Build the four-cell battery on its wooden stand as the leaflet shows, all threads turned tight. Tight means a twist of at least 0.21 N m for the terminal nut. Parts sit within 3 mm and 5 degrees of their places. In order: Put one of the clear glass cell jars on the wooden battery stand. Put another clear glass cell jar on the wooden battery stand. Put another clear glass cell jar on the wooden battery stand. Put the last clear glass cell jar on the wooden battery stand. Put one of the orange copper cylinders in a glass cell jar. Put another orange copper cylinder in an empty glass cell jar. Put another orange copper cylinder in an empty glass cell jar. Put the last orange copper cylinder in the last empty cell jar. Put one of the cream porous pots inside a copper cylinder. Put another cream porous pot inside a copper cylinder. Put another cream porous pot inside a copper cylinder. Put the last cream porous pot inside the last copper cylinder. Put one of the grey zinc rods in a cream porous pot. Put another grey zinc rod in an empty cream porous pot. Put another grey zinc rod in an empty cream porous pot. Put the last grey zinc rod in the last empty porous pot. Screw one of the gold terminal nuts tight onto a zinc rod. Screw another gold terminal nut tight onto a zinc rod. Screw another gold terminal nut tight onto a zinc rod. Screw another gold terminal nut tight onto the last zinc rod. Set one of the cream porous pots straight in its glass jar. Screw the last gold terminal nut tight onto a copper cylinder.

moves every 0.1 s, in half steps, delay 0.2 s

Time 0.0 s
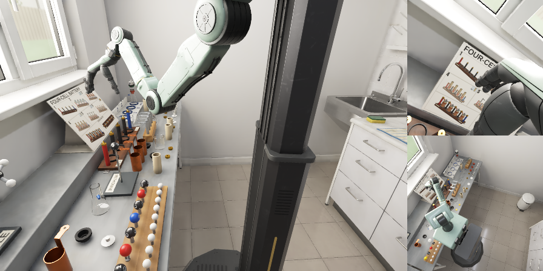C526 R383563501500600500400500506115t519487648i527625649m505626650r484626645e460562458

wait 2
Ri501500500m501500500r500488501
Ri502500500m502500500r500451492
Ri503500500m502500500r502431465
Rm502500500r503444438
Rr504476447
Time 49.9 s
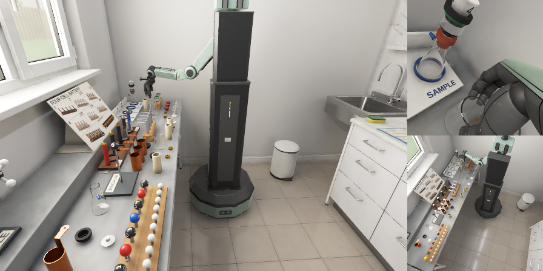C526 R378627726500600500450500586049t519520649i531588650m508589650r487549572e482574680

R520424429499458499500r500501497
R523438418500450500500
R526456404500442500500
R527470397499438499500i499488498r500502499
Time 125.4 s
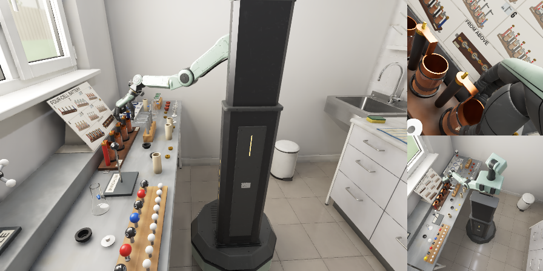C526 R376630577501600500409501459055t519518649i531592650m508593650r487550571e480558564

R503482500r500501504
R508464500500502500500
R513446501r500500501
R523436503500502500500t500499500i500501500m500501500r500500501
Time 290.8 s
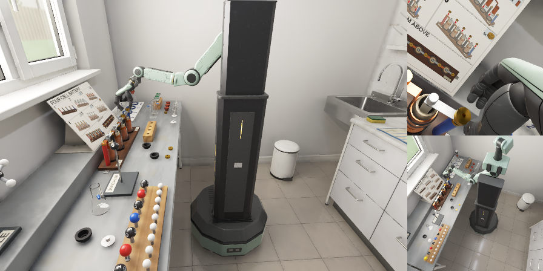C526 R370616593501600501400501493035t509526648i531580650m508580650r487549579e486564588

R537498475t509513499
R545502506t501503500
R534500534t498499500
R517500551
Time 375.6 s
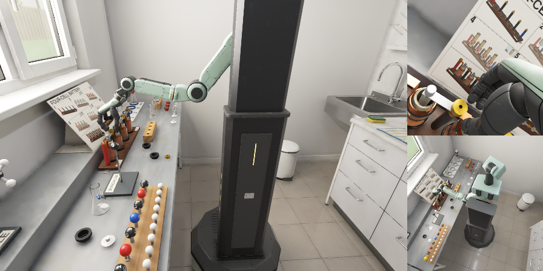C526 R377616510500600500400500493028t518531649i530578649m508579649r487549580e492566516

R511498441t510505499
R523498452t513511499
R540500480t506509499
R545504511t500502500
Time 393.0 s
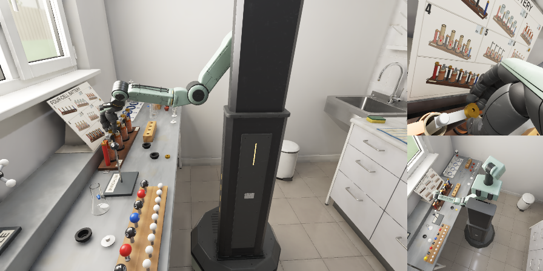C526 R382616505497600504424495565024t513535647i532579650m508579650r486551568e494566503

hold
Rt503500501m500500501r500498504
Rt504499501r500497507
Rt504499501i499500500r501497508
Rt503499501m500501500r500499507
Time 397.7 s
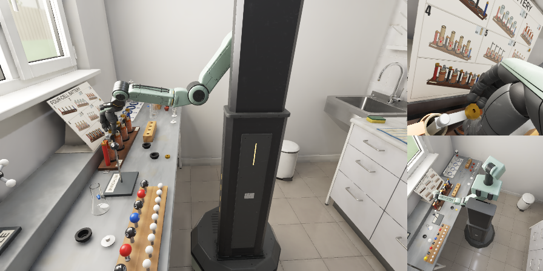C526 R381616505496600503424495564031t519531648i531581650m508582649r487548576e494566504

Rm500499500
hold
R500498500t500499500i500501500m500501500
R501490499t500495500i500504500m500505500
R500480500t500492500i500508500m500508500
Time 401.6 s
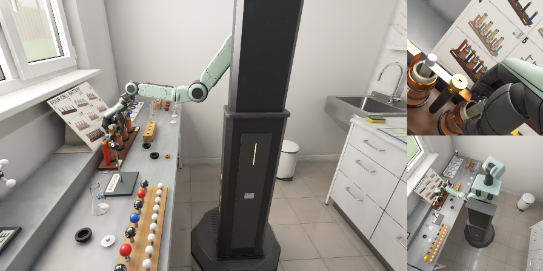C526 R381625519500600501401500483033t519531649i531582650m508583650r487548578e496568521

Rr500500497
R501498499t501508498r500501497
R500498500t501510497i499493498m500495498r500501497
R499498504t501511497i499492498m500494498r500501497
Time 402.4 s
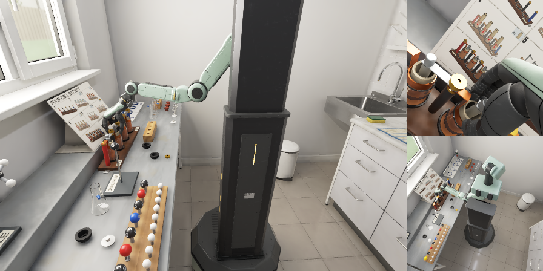C526 R381625520500600501402500483032t520531648i531581650m508583650r487550569e495568521

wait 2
Rt500510498i499494499m500496499
Rt500504500i500497500m500498500
Rt500499500i500501500m500501500
hold
Rt500499500m500501500
Ri500501500m500501500
Rt500498500i500502500m500502500
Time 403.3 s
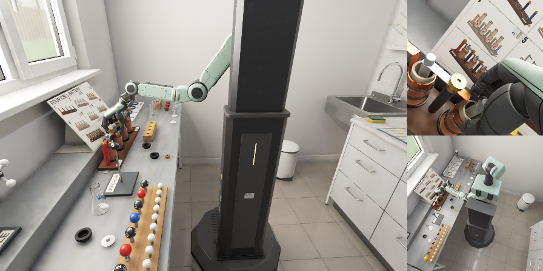C526 R381625520500600501401500483036t520529649i531583650m508584650r487552568e495568521

Rt500495500i499506500m500505500r500499502
Rm500504500r500497507
Rt499497500i500503500m500502500r500497508
Rr500498508
Ri500499500
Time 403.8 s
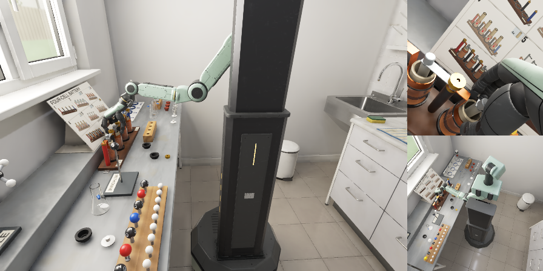C526 R381625520500600501401500483045t520524649i530589650m508589650r487550572e495568521

Rr500500503
hold
Rr500500501
Rt500501500i500498500m500499500
R501498499500490500500t500505500i500495500m500496500
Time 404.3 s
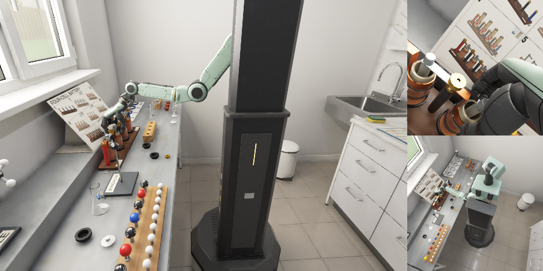C526 R381625520500600501401500483046t519524649i531588650m508589650r487548579e495568521

R501498496497478500500i500494500m500495500
R501498496497480500500t500505500i500494500m500495500
Rt500504500i500494500m500495500
Rt500501500i500498500m500499500
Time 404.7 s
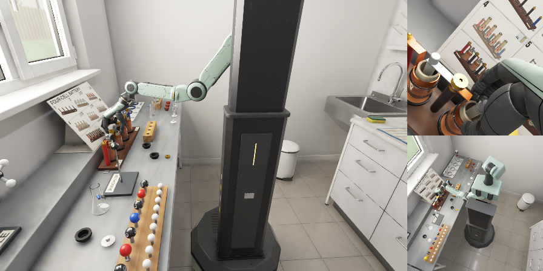C526 R381625519500600500404500472036t520528649i531582650m508584650r487548579e494567523

Rt501511497i499494498m500496498r500500498
R503502500504500501500t502521495i499490497m500492497r500500496
R503500500507500504500t502525493i498487496m499489496
R503500497508500506500t502523493r500500496
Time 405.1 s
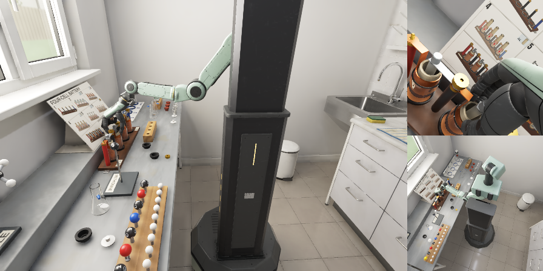C526 R381625519500600501404500471032t520531648i531581650m508583649r487548577e494567522

R503500497510500507500t502524493i498486496m500487496r500500497
R501500499507508504500m500487496r500500497
R500500500503520503500r500501497
R500500500500526503500
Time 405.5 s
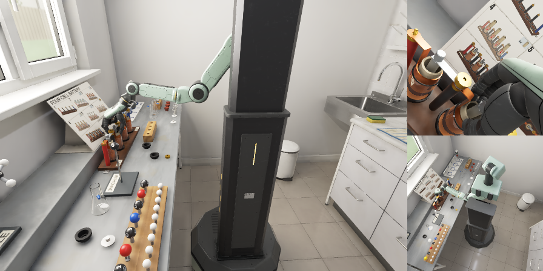C526 R381625519496600507404498474031t519532648i531581650m508583650r487548573e497569520

R500500503500526503500r500501497
R500500503499526501500
R500500503499524501500r500501498
R500500503500508503500
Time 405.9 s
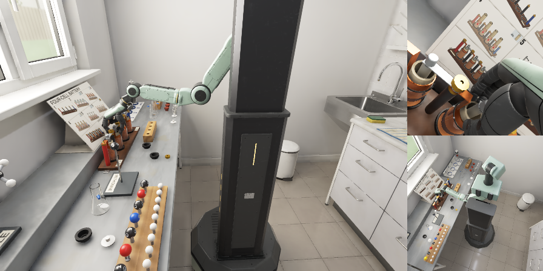C526 R381625519496600507400496493031t517532648i531580650m508583650r487550569e499571518

R501500501501488501500t505523494m499486495r500502499
R500500503501476499500
R500500503501474499500
R500500503501474499500
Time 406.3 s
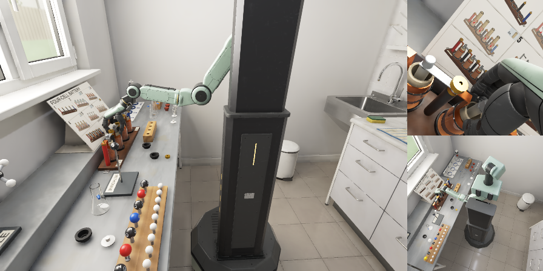C526 R381625519495600507401496488031t519531648i531581650m508583650r487552568e499570519

R499500501501474499500
R499500501501482499500
hold
Rt499524493
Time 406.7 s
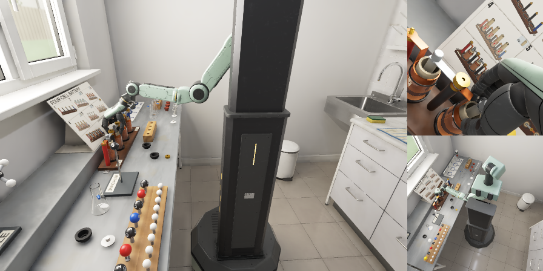C526 R381625520496600507404498472031t522531649i531581650m507581650r487552568e496569521

hold
Rt499521494i499488497m500490496
Rt499509498i500495499m500496498
Rt500499500i499500500m500501500
Ri499501500
Ri500501500
Rt499500500m500501500
Rt500498500i500502500m500502500
Rt499494500i500506500m500507500r500499502
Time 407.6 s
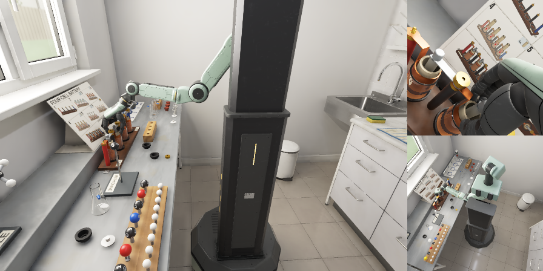C526 R381625520496600507404498471036t522528649i531583650m507583650r487552568e496569521

Rt498493500i500507500r500498506
Rt498496500i500504500r500499506
Rt498499500m501501500r500499507
Rr500499506
Rr500498504
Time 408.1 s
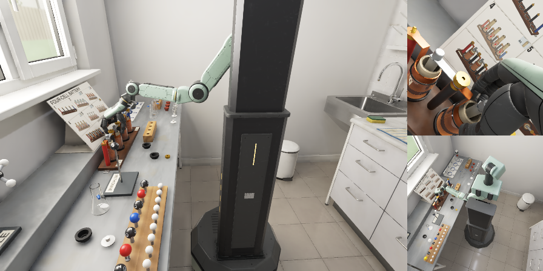C526 R381625520496600507404498471048t521522649i531590650m507590650r487550574e496569521

Rr500499502
hold
hold
R501500501492498494500t500503500i500496500m500497500
R503500503484498490500t500505500i500494500m500495500
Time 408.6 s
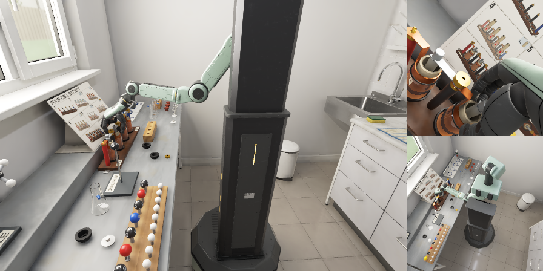C526 R381625520495600507404498471048t520523649i531590650m508590650r487548579e496569521

R503500503489500494500t500505500i500494500m500495500
R501500501t500505500i500494500m500495500
Rt500504500i500499500m500495500
Rt499504500m500500499
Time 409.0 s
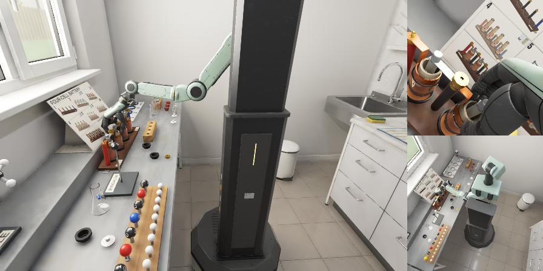C526 R381625520500600500404500471038t520527649i531584650m508585650r487548579e494567523

R503500500501500504500t500503499i500496499m500497499
R503500500500500508500t501512497i499490498m499492497r500500498
R503500500501500510500t502521494i498486497m499487496r500500496
R503498500501502510500t502524493i498486496m499486495
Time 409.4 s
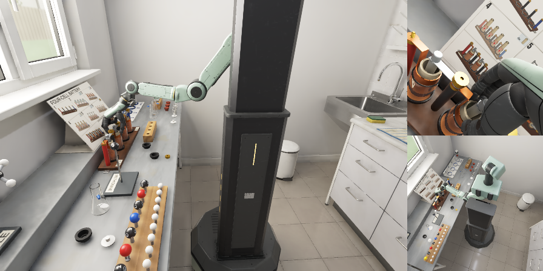C526 R381625520498600500404498471034t520530649i531583650m508584650r487548579e496568523

R503498500500510508500t501516496i499489497m500490497r500500497
R500498500499520504500t501515496i499490497m500491497r500500497
R499498501499526501500m500490497r500500497
R499498501499526501500t503516496m500489496r500501497
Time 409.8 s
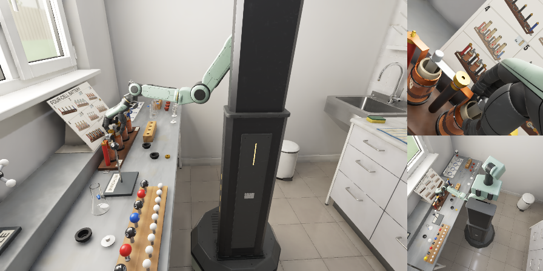C526 R381625520492600501403492476032t519532648i531581650m508583650r487549575e500571521

R499498501499526501500t505519495i498489497m499488495r500501497
R499498501499522501500t506522494i498488497m499487495r500501497
R499498501500504503500t506523494m499486495r500501497
R499498501501486501500
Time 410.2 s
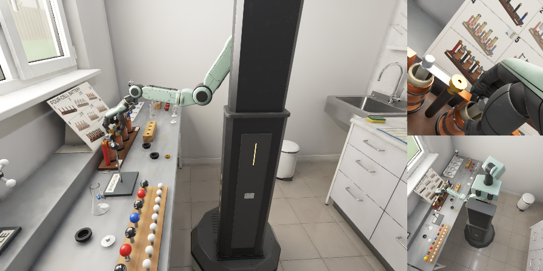C526 R381625519492600501400492495031t517531648i531581650m508583650r487550570e501572519

R499498501501476501500r500502498
R499498501501474501500
R499498501501474501500
R499498499501476501500
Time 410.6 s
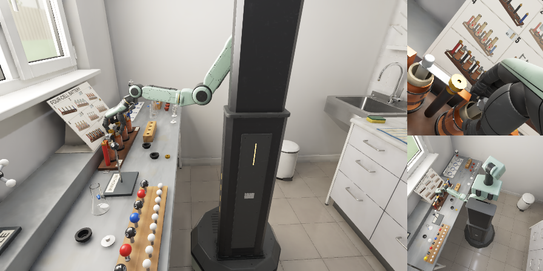C526 R381625520492600501402492484031t521531648i531581650m508582650r487551567e500571521

R499498499501486501500
Rt499524494i498487497m500489496
hold
hold
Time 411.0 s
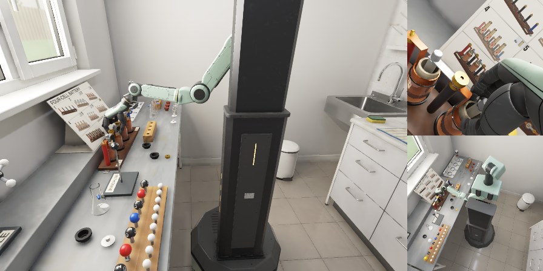C526 R381625520492600501405493471031t523531648i531581650m508581650r487552567e498570522

R500500500t499518495i498490497m500492496
Rt500506499i499497499m500497499
Rt500499500i500501500m500501500
hold
Rm500501500
Rt500500499i500501500
Rt500498500i500503500m500503500
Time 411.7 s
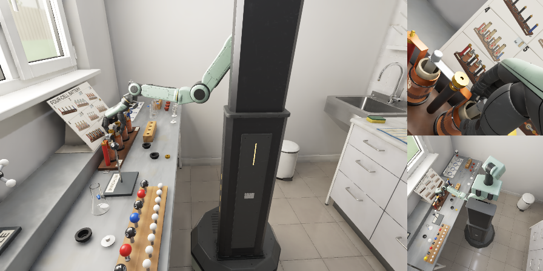C526 R381625520491600501405492471035t523529649i531583650m507583650r487552567e498570522

Rt499493500i500508500m500506500r500498504
Rt498492500r500497507
Rt498496500i500504500r500497508
Rt498500500r500499507
Rm501500499r500500505
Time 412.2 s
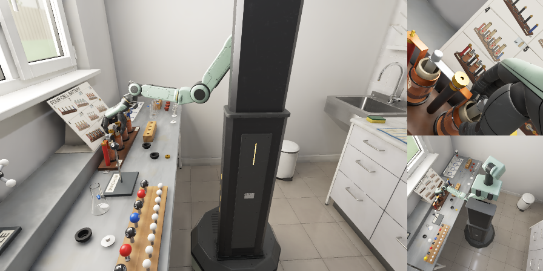C526 R380625520491600501405492471049t521522648i531590650m507589650r487549573e498570522

Rr500500503
Ri499499500r500500502
hold
hold
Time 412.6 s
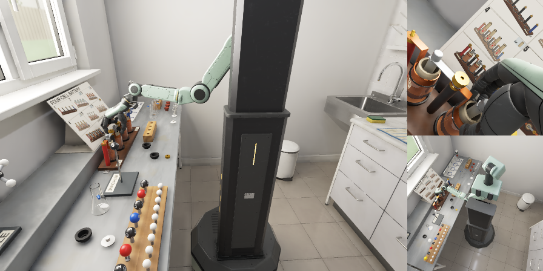C526 R380625520491600501405492471048t520523649i531590650m508589649r487549579e498570522

R503490500500498500500
R504476499
R511456497500496500500
R518442496501492499500t500501500i500497499m500499500
R530436493501486499500t500502500i500498499m499500500
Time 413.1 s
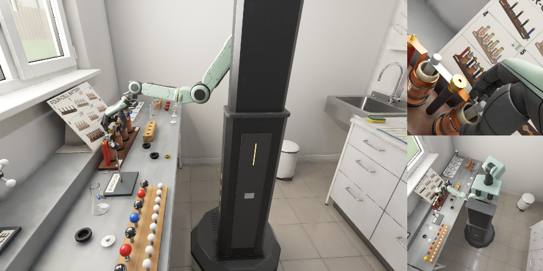C526 R382620519491600501405492469047t520523649i530589650m508589649r487549580e499571522

R542440489501480499500t500508499i500496499m500497499r500500498
R559464486501472496500t499502500i500499500m500498500r500499500
R571492483501468496500t500504499i500499500m500498500r500500499
R575512482501466496500t500498501i500501501m500501501r500500501
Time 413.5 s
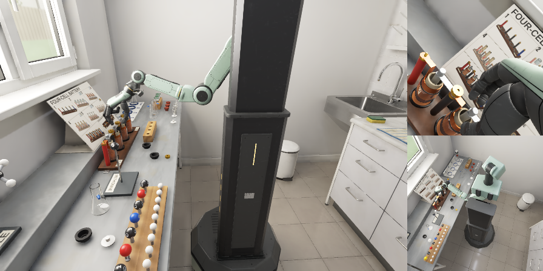C526 R391608517491600501411493455039t520528648i530586649m508587649r487548579e503573523

R576520480503464494500m500500501
R578524482501464493500
R578524482500464494500
R576524480500464494500
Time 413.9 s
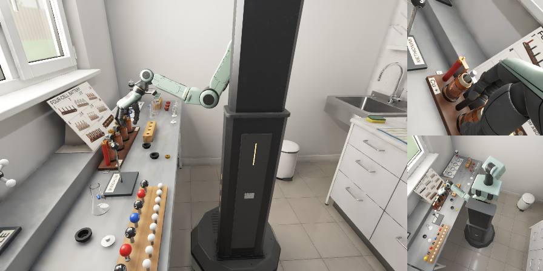C526 R408611513493600501425496434042t520526649i530587650m508587650r487548580e512577522

R576524480501464493500
R578526482501464493500
R578532482500464494500
R576544480500464494500
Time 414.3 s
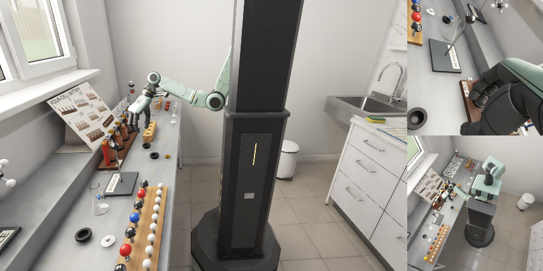C526 R424616509496600501446499416042t520526649i530587650m508587650r487548580e521581522

R575556482500464494500
R574566483500466494500
R571568483499468496500
R561560485500472497500
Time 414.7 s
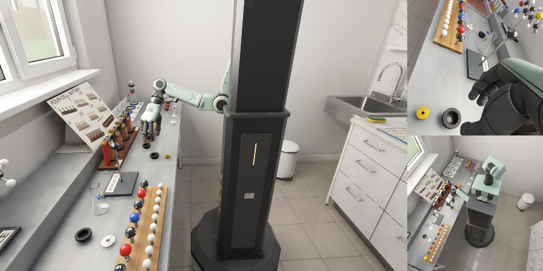C526 R441628505499600501470501405042t520526649i530587650m508587650r487548580e529583520

R550550487500476497500
R535536490499484499500
R521522496499490499500
R510510499
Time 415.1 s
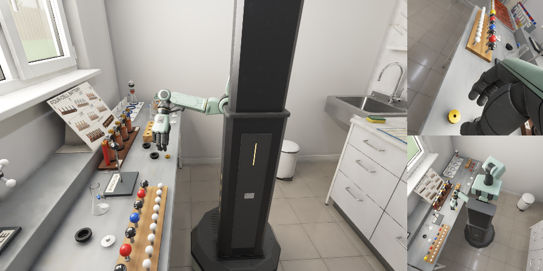C526 R452639502500600500488500401042t520526649i530587650m508587650r487548580e536585519

hold
hold
hold
R500504500
R500514500
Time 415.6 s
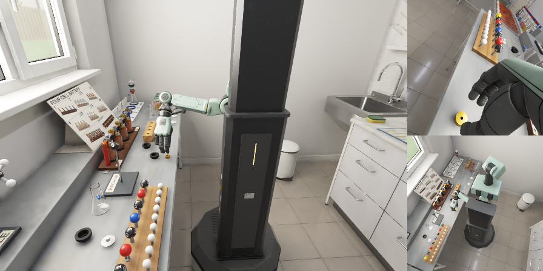C526 R454640502500600500490500401042t520526649i530587650m508587650r487548580e536585518

R501526501
R500536503501502501500
R500538503
R501534501t500503500i500497500m500498500
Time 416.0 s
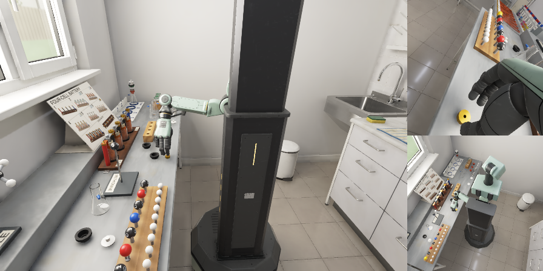C526 R454646502500600501489501401042t520526649i530587650m508587650r487548580e536585518

R500524500t500506500i500494500m500495500
R500516500t500506500i500494500m500495500
Rt500505500i500494500m500494500
R500502500t500505500i500494500m500494500
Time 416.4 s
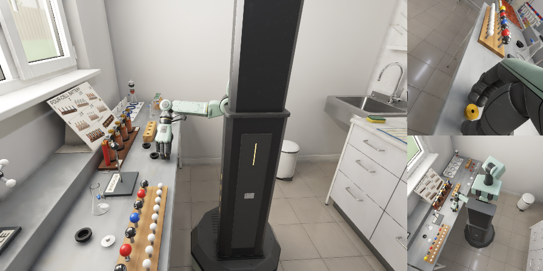C526 R454652502500600501489501401032t520531649i530581650m508583650r487548580e536585518

Rt500505500i500494500m500494500
Rt500505500i500494500m500494500
Rt500500499m500499500
Rt500508497i500496498m500497498r500500499
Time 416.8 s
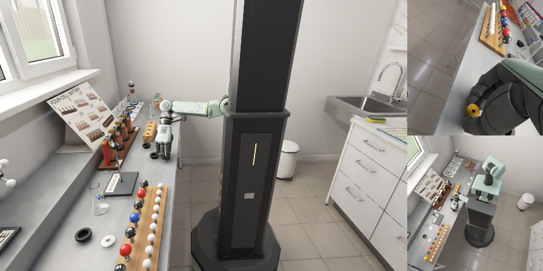C526 R454652502500600501489501401022t520535649i531575651m508576651r487548580e536585518

Rt501517495i499493497m500494497r500500496
Rt502523494i499491497m499491496
Rt502521494r500500496
Ri498490497m500490496r500500497
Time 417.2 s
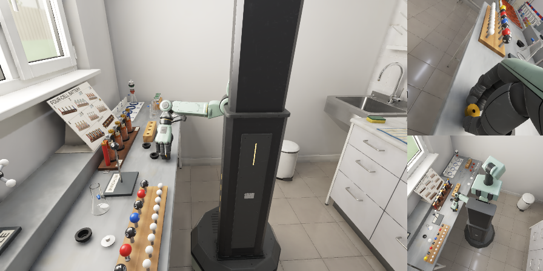C526 R454652502500600501489501401018t520537648i531574650m508576650r487548576e536585518

R500498500t501518494r500500497
R497490500500502500500r500501497
R493478499500504500500
R482460493500510500500r500501497
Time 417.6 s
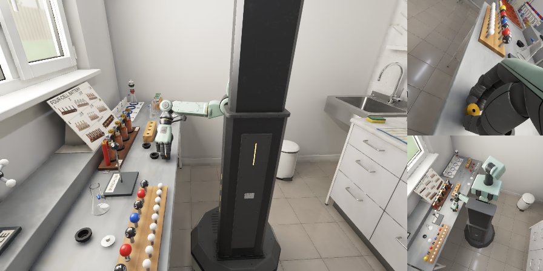C526 R453651502500600501488501401018t520538648i531574650m508576650r487549572e536585518

R466444486500520500500
R448438479500530500500r500501497
R434436476500538500500
R427434474500542500500
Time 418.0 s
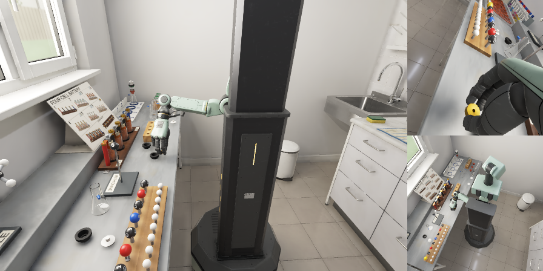C526 R446640500500600501474501403018t520538648i531574650m508576650r487550569e534585518

R425434473499542501500r500501499
R425436473499542501500
R424438472499544501500
R419444470500548503500
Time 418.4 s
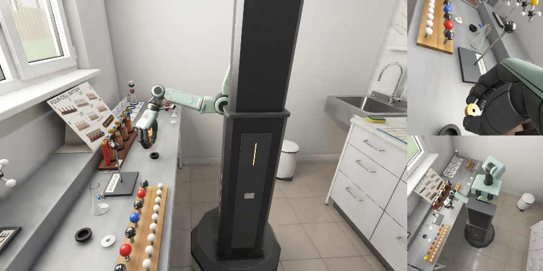C526 R430626494501600501444501417018t520538648i531574650m508576650r487551567e526583517

R415454469501550501500
R411464467500550500500
R410470466499552501500
R408472467500554503500
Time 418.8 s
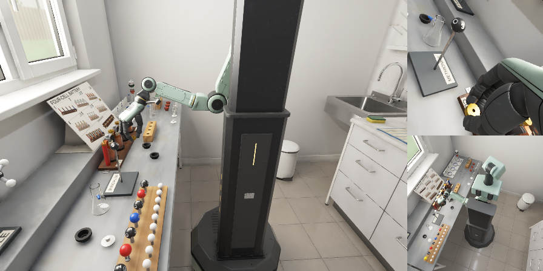C526 R411615487501600501418501443018t520538648i531574650m508576650r487551567e515579513

R411474467500552503500
R419480470500546503500
R432490474501540501500
R452496483501528501500
